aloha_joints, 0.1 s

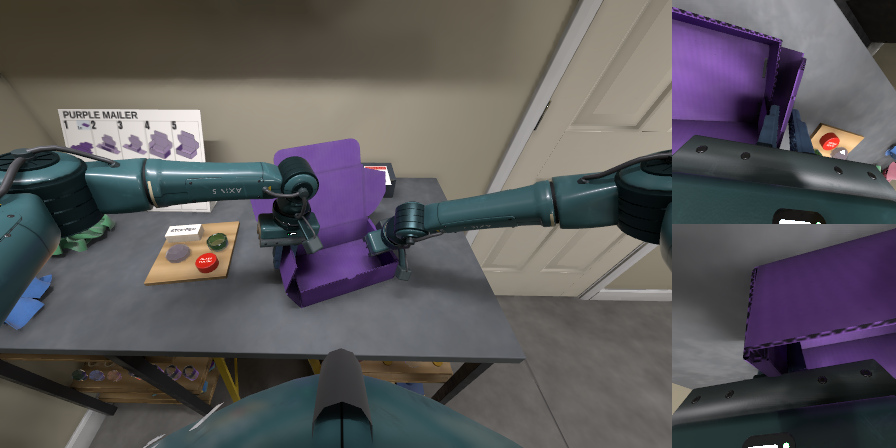R joints 92 27 -122 92 -120 41 -117, 554 -100 19, 45 16 -88, -36 93 -1, 9. L joints 88 24 -101 91 -94 93 -91, 457 124 86, -6 25 -97, -36 90 25, 15. Torso joints 406. Base. Head 1 43. Camera 109 1 520, 73 1 -68, 2 -100 0
[1.534, 0.417, -1.760, 1.591, -1.647, 1.621, -1.587, 0.14, 1.598, 0.473, -2.137, 1.603, -2.087, 0.718, -2.047, 0.08, 0.406, 0.000, 0.000, 0.000, 0.017, 0.749]

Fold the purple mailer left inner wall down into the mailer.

[1.503, 0.469, -1.733, 1.615, -1.661, 1.531, -1.602, 0.13, 1.558, 0.476, -2.144, 1.593, -2.176, 0.684, -2.001, 0.06, 0.405, 0.000, 0.000, 0.001, 0.015, 0.747]
